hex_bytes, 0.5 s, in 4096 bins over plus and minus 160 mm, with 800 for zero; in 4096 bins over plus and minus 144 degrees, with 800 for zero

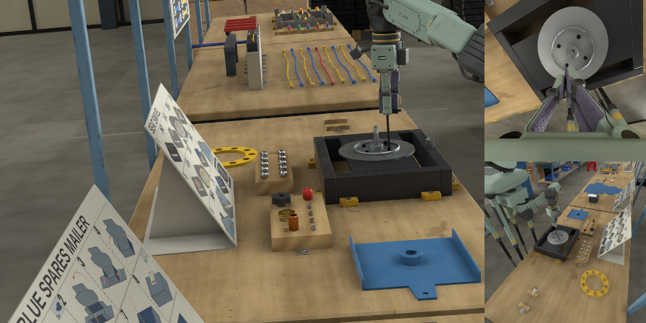R 302 437 1760, -1 100 -3, 41 4 91, 4. Base. Camera 614, -3 29 96, 100 9 0

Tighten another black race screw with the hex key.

8117EF8037FF822B87FFF800800800
